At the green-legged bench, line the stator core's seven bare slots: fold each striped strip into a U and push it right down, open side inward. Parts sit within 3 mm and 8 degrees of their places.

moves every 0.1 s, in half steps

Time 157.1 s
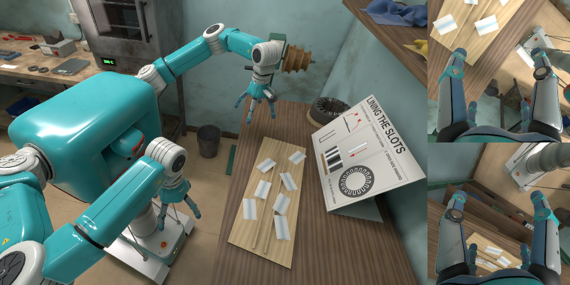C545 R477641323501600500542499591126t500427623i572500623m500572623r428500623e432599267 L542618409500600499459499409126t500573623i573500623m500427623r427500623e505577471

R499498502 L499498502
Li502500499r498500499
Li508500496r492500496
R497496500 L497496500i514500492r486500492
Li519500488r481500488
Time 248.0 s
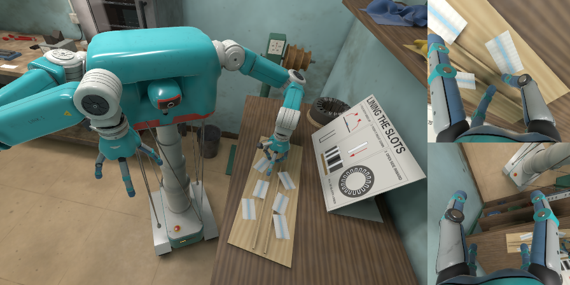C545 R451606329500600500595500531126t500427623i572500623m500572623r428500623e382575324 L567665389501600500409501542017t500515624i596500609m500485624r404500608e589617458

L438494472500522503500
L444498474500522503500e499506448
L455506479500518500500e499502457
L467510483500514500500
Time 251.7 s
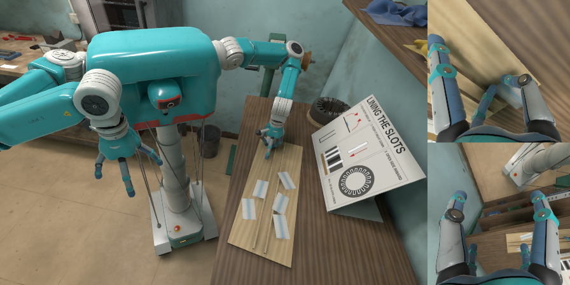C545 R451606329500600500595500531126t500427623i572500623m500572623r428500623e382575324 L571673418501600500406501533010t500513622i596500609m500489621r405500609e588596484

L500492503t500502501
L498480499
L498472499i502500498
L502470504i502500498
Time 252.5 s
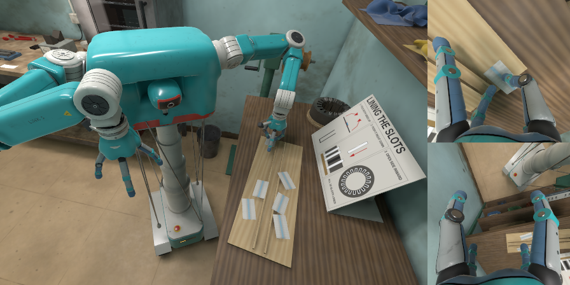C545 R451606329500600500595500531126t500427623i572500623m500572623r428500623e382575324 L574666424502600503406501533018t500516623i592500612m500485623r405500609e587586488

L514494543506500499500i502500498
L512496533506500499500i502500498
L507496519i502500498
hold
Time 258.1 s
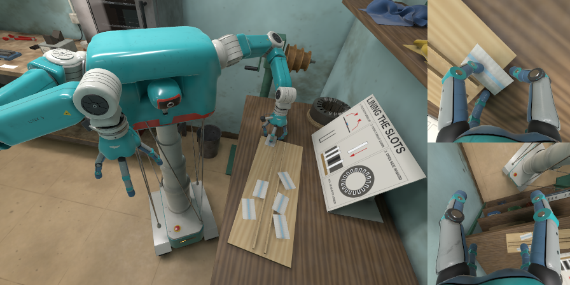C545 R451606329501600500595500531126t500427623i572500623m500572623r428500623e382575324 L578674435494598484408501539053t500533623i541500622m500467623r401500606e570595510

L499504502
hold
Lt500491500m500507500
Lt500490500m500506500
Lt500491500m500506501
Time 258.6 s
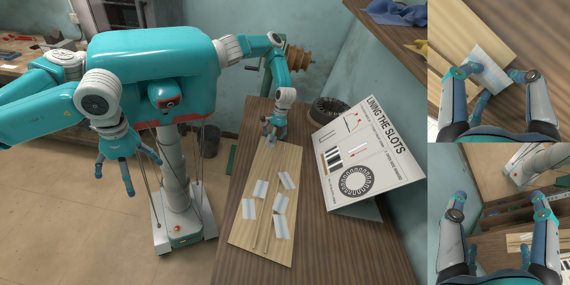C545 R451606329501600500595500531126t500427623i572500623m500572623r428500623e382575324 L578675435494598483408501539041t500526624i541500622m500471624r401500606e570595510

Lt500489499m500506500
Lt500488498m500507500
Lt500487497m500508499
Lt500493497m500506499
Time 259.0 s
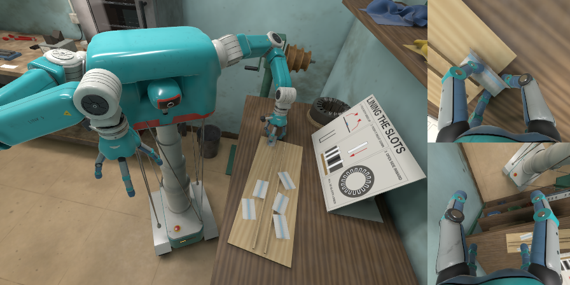C545 R451606329501600500595500531126t500427623i572500623m500572623r428500623e382575324 L578675435494598483408501539026t500515622i541500622m500476624r401500606e570595510

Lt500501499m500503499
Lt500508500i501501501m500501500
hold
Lt500507502m500503500
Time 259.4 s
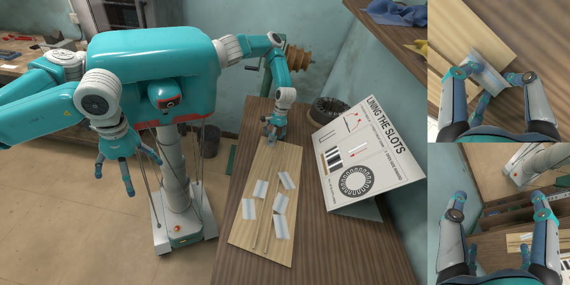C545 R451606329501600500595500531126t500427623i572500623m500572623r428500623e382575324 L578675435494598483408501539030t500520622i541500622m500477624r401500606e570595510

Lt500503502m500505499
Lt500501501
hold
hold
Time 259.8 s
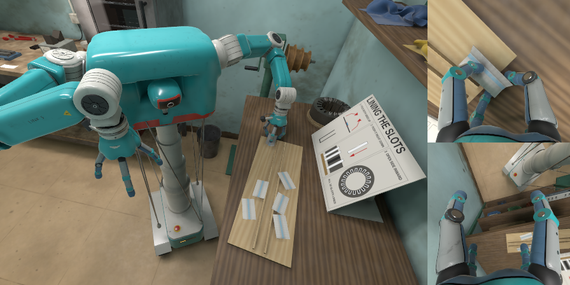C545 R451606329501600500595500531126t500427623i572500623m500572623r428500623e382575324 L578675435494598483408501539029t500522623i541500622m500480624r401500606e570595510

hold
hold
Li500501501
L500502503507500498500i500501501m500501500
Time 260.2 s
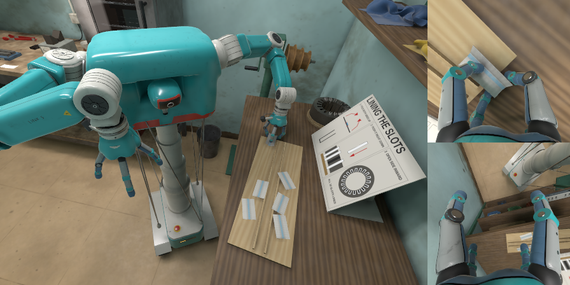C545 R451606329501600500595500531126t500427623i572500623m500572623r428500623e382575324 L578675435494598483408501539028t500522623i541500622m500480624r401500606e570595510

L499498502517500496500i500501501
L497494500523500491500
L498492499527500489500
L499492502527500489500
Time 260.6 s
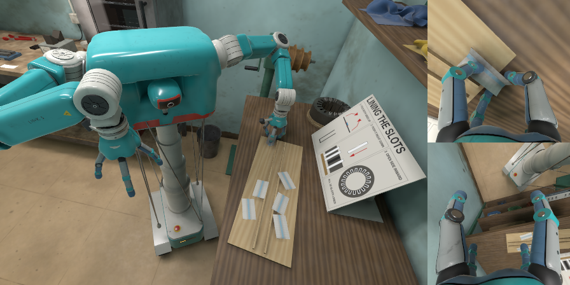C545 R451606329501600500595500531126t500427623i572500623m500572623r428500623e382575324 L578673434499600496408500539028t500522623i541500622m500480624r402500606e576593504

L499492502527500489500
L499492502526498490500
L500494503520498491500
L502496504515500494500
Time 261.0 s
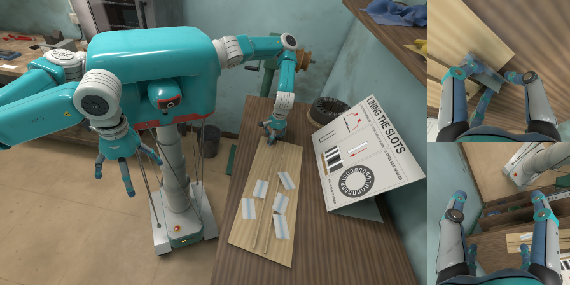C545 R451606329501600500595500531126t500427623i572500623m500572623r428500623e382575324 L578671434506599513408500539028t500522623i542500622m500480624r402500606e583592495

hold
hold
Lt500495500m500505499
Lt500494502m500507499
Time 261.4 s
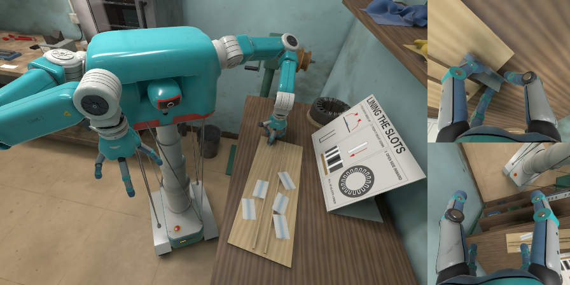C545 R451606329501600500595500531126t500427623i572500623m500572623r428500623e382575324 L578671434506599514408500539025t500520623i542500622m500482624r402500606e584591494

Lt500494502
Lt500494501m500507498
Lt500490497m500507497
Lt500490495
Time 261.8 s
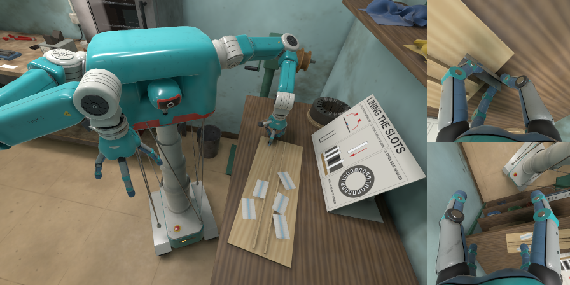C545 R451606329501600500595500531126t500427623i572500623m500572623r428500623e382575324 L578671434506599514408500539011t500512624i542500622m500488623r402500606e584591493

Lt500495495m500503497
Lt500502497m500500498
Lt500505498m500497500
hold
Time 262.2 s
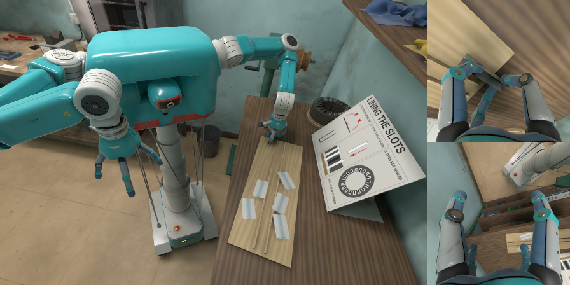C545 R451606329501600500595500531126t500427623i572500623m500572623r428500623e382575324 L578671434506599514408500539016t500515621i542500622m500485622r402500606e584591494

Lt500502503m500499502
Lt500500503
Lm500502501
Lt500499500m500501500
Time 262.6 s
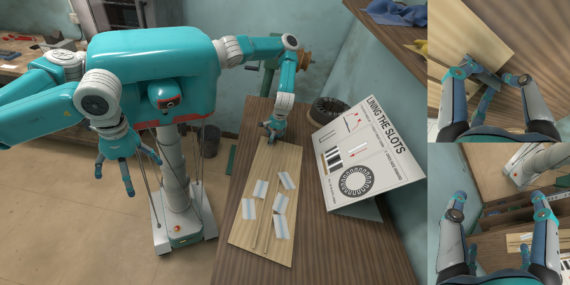C545 R451606329501600500595500531126t500427623i572500623m500572623r428500623e382575324 L578671434506599514408500539018t500516624i542500622m500484624r402500606e584591494

Lt500499499m500501499
L501500506500500500500m500501498
L501500506496500502500t500498498
L501500506493498502500m500501498
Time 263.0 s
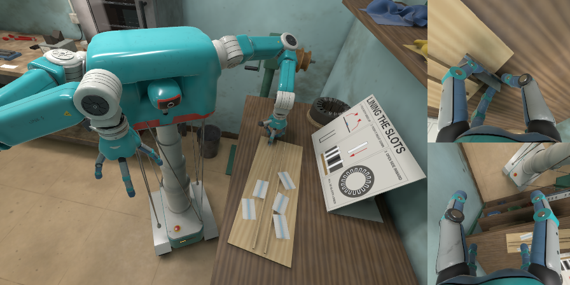C545 R451606329500600500595500531126t500427623i572500623m500572623r428500623e382575324 L578671434505599511408500539017t500515623i542500623m500485623r402500606e583591495

L500498503493498502500t500499499
L498498499492500504500t500499501m500501500
L497498495489500504500t500500501m500501501
L495496488490500502500t500500502m500503501
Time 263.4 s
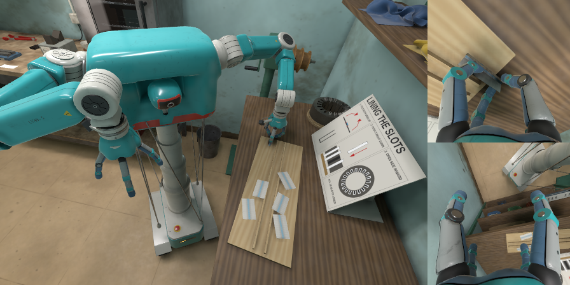C545 R451606329500600500595500531126t500427623i572500623m500572623r428500623e382575324 L578671433502600505408500538016t500515623i541500623m500485623r402500606e580592499

L491496480493500502500
L491496477496500502500m500501500
L491498480t500500498
L493498489t500500497m500498500
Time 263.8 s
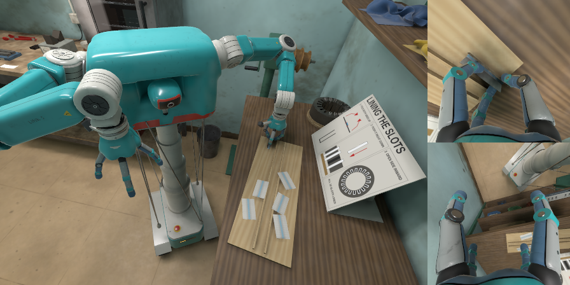C545 R451606329500600500595500531126t500427623i572500623m500572623r428500623e382575324 L576671429501600502408500538016t500515624i541500623m500486623r402500606e581593496

L497498497t500500498
hold
Lt500500501
Lm500501500
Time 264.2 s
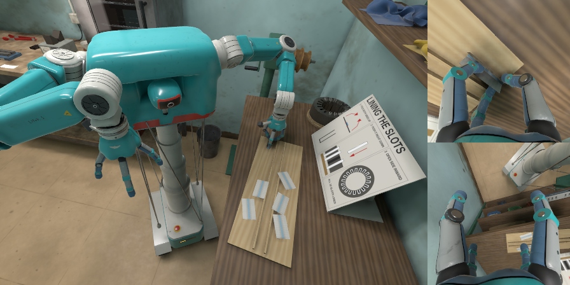C545 R451606329500600500595500531126t500427623i572500623m500572623r428500623e382575324 L576671429501600502408500538018t500516623i541500623m500484624r402500606e582594496

hold
hold
Li510500500
hold
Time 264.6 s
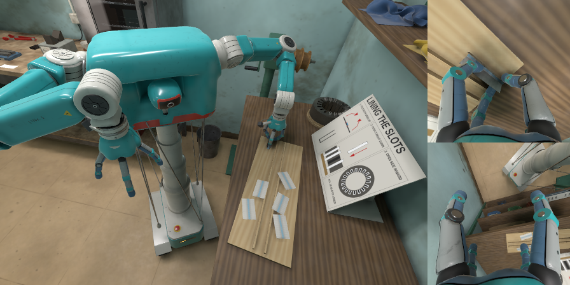C545 R451606329500600500595500531126t500427623i572500623m500572623r428500623e382575324 L576671429501600502408500538018t500516623i545500623m500485624r402500606e582594496

Li511500500
Li511500499
Li511500499
Li511500498
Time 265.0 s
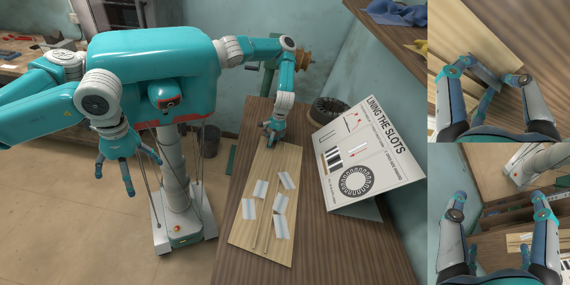C545 R451606329500600500595500531126t500427623i572500623m500572623r428500623e382575324 L576671429501600502408500538018t500516623i557500623m500485624r402500606e582594496

Li511500498
Li511500497
Li511500497
Li511500496
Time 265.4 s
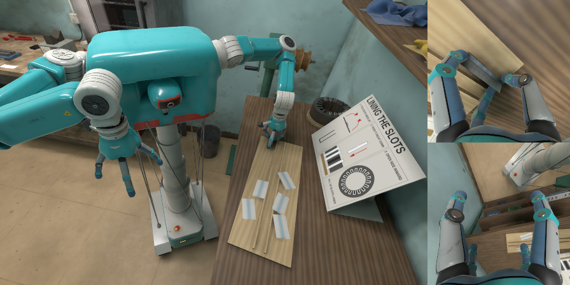C545 R451606329500600500595500531126t500427623i572500623m500572623r428500623e382575324 L576671429501600502408500538018t500516623i571500620m500485624r402500606e582594496

Li510500496
Li510500496
L500498500499500502500
L499500502492500504500i506500497
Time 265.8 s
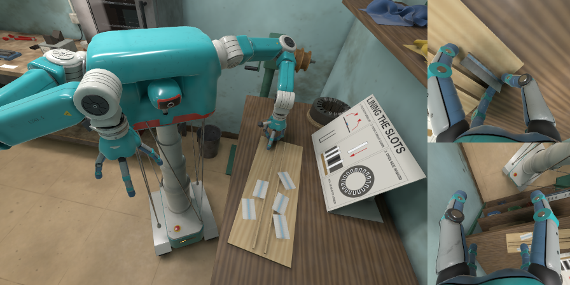C545 R451606329500600500595500531126t500427623i572500623m500572623r428500623e382575324 L576671428500600501408500538018t500516623i582500615m500485624r402500606e582594496

L500502503485500506500i505500498
L500502503485500506500i505500498
L500500503486500507500i504500498
L500500503484500507500i504500498
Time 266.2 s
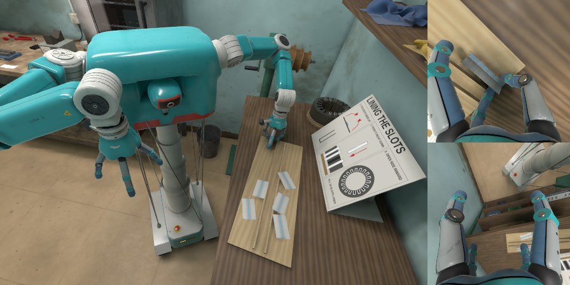C545 R451606329500600500595500531126t500427623i572500623m500572623r428500623e382575324 L576672429495599490408500538017t500516623i588500613m500485624r402500606e577595502

L502498504478500508500i504500498
L502498504477500509500
L502498504481500507500i503500498
L502498501489500504500i503500498
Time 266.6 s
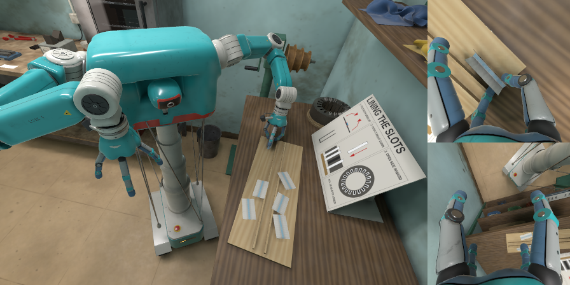C545 R451606329500600500595500531126t500427623i572500623m500572623r428500623e382575324 L576672429490596475408500538017t500516623i592500611m500485624r402500606e570596509

Li503500498
Li503500498
Li503500498
Li503500498
Li503500498
L497498500i503500498
hold
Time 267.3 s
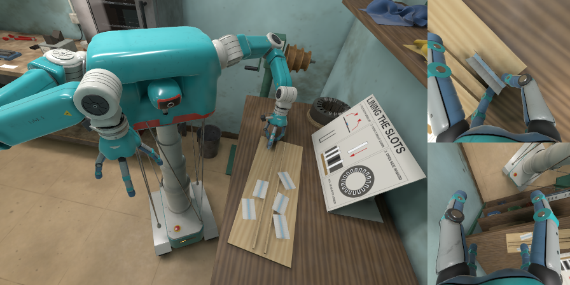C545 R451606329500600500595500531126t500427623i572500623m500572623r428500623e382575324 L576672429490596475408500538017t500516623i598500607m500485624r402500606e570596510

hold
Li501500499
Li501500498
hold
Lt500494500i498500502m500505500
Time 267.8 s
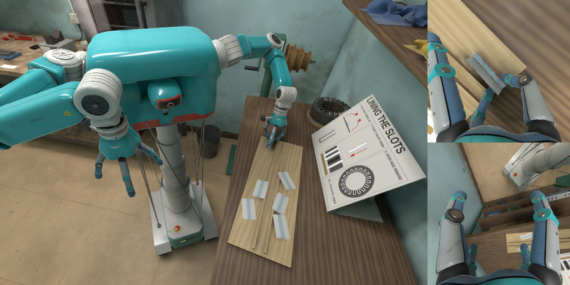C545 R451606329500600500595500531126t500427623i572500623m500572623r428500623e382575324 L576672429490596475408500538017t500516623i598500606m500485624r402500606e570596510

Li491500508
Lt500493499i491500508m500505499
Lt500493498i491500507m500507498
Lt500493498i490500507m500507498
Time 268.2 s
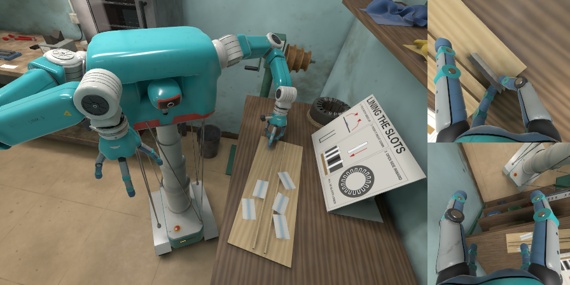C545 R451606329500600500595500531126t500427623i572500623m500572623r428500623e382575324 L576672429490596475408500538006t500509623i589500615m500489624r402500606e570596510

Li490500506m500507497
Lt500499499i490500506
Lt500503499i490500505m500504497
Lt500505499i489500505m500502498
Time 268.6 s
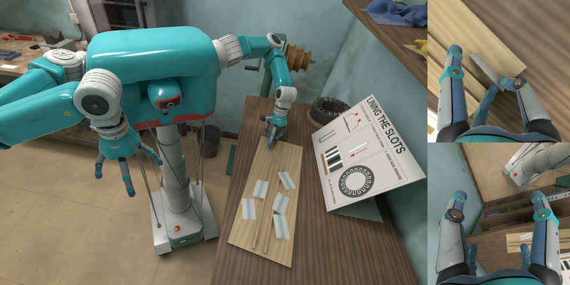C545 R451606329500600500595500531126t500427623i572500623m500572623r428500623e382575324 L576672429490596475408500538003t500508623i578500622m500492623r402500606e570596510

Lt500506499i489500505m500500499
hold
Lt500497501i489500504m500497502
Li489500503m500495503
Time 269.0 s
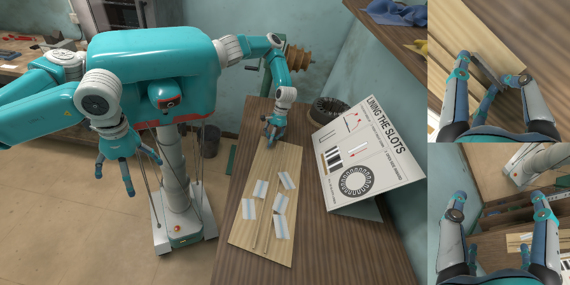C545 R451606329500600500595500531126t500427623i572500623m500572623r428500623e382575324 L576672429490596475408500538009t500513622i566500627m500491622r402500606e570596510

Lt500495501i491500503m500495503
Lt500494501i504500498m500496502
Lt500494500i504500498m500499500
Lt500496499i504500498m500504498
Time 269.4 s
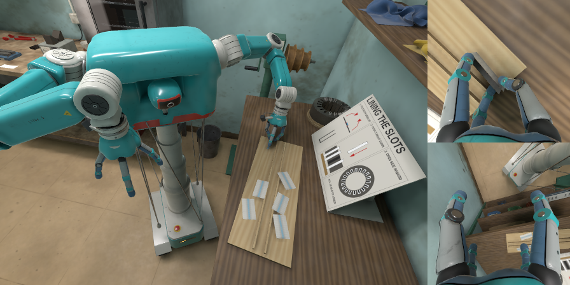C545 R451606329500600500595500531126t500427623i572500623m500572623r428500623e382575324 L576672429490596475408500538008t500508624i562500628m500486625r402500606e570596510

Lt500501498i506500498m500505497
Lt500506500i508500497
Lt500506499i507500497
Lt500506499i506500497
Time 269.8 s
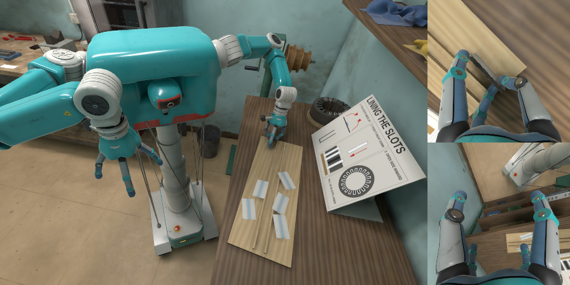C545 R451606329500600500595500531126t500427623i572500623m500572623r428500623e382575324 L576672429490596475408500538007t500510624i569500625m500489623r402500606e570596510

Lt500504499i505500498m500502499
Lt500501499m500503498
Lt500497500i502500499
Lt500494500
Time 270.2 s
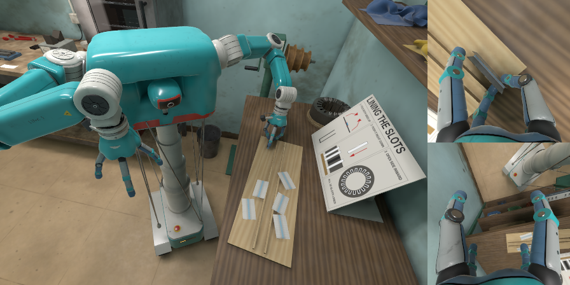C545 R451606329500600500595500531126t500427623i572500623m500572623r428500623e382575324 L576672429490596475408500538010t500514622i575500623m500491622r402500606e570596510

Lt500495501
Lt500494501
Lt500494500
hold
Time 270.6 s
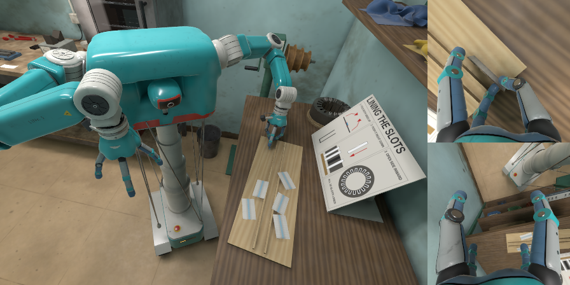C545 R451606329500600500595500531126t500427623i572500623m500572623r428500623e382575324 L576672429490596475408500538004t500509624i575500622m500491622r402500606e570596510

Lt500498498
L500498500t500503498
L501500498
L504500498
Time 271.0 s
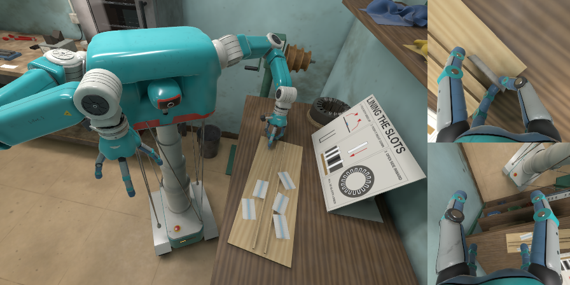C545 R451606329500600500595500531126t500427623i572500623m500572623r428500623e382575324 L576672429490596475408500538005t500510623i575500622m500491622r402500606e570596510

Lt500501501
L503496500
L502494501
L499492502t500499500
